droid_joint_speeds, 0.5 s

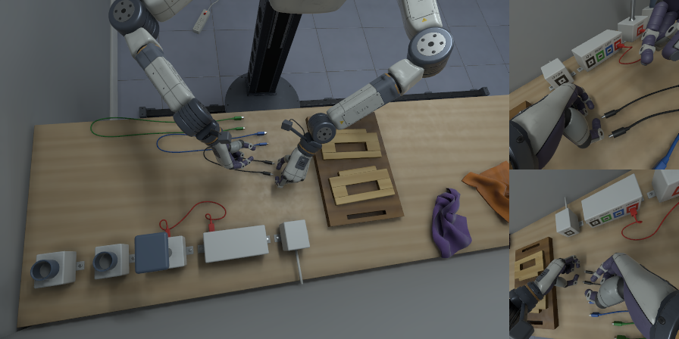R joints 45 59 -48 95 93 -62 69, 553 -227 138, -20 85 -49, 74 -20 -64, 8, tips 15 30 124, 15 63 125, 6 44 74, -10 40 66, -22 39 60. L joints 87 3 -123 74 50 -27 96, 594 -131 27, -10 -33 -94, -96 29 0, 11, tips 18 -28 107, 18 -65 108, 6 -43 75, -10 -40 66, -21 -39 60. Torso joints 708. Base. Camera 826 -351 907, -28 16 -95, 13 98 13

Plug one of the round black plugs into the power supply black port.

[0.00, 0.00, 0.00, 0.00, 0.00, 0.00, 0.00, 0.92, 0.000, 0.000, 0.000, 0.000, 0.000, 0.000, 0.000, 0.000, 0.000, 0.000, 0.000, 0.000, 0.000, 0.000, 0.000, -0.25, -0.08, 0.22, -0.22, -0.01, -0.09, -0.25, 0.89, 0.000, 0.000, 0.000, 0.000, 0.000, 0.000, 0.000, 0.000, 0.000, 0.000, 0.000, 0.000, 0.000, 0.000, 0.000, -0.002, 0.000, 0.000, 0.000]
